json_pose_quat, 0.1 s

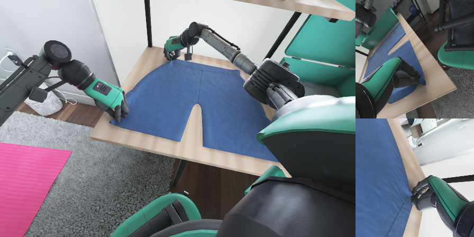R 699 -469 17, 33 -30 -89, 69 72 1, 0, tips 17 46 120, 21 60 125, 4 59 124, -13 54 122, -28 56 109. L 471 -99 17, 0 0 -100, 69 72 0, 0, tips 13 -43 125, 24 -53 127, 3 -55 126, -13 -49 123, -28 -49 109. Base. Head -34 42. Camera 146 -97 418, 44 -38 -82, -54 -84 9
{"right": {"position": [0.699, -0.469, 0.017], "rotation": [0.216, 0.365, 0.902, -0.079], "gripper": 0.000, "thumb": [0.017, 0.046, 0.120], "index": [0.021, 0.060, 0.125], "middle": [0.004, 0.059, 0.124], "ring": [-0.013, 0.054, 0.122], "little": [-0.028, 0.056, 0.109]}, "left": {"position": [0.471, -0.099, 0.017], "rotation": [0.001, 0.373, 0.928, 0.001], "gripper": 0.000, "thumb": [0.013, -0.043, 0.125], "index": [0.024, -0.053, 0.127], "middle": [0.003, -0.055, 0.126], "ring": [-0.013, -0.049, 0.123], "little": [-0.028, -0.049, 0.109]}, "base": [0.000, 0.000, 0.000], "head": [-0.592, 0.740]}

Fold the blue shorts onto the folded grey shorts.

{"right": {"position": [0.699, -0.471, 0.013], "thumb": [0.018, 0.062, 0.112], "index": [0.020, 0.044, 0.119], "middle": [0.005, 0.052, 0.121], "little": [-0.028, 0.055, 0.109]}, "left": {"position": [0.470, -0.099, 0.017], "rotation": [-0.002, 0.372, 0.928, 0.002], "thumb": [0.019, -0.078, 0.109], "index": [0.019, -0.034, 0.118], "middle": [0.004, -0.044, 0.121], "ring": [-0.013, -0.048, 0.122], "little": [-0.028, -0.050, 0.109]}}
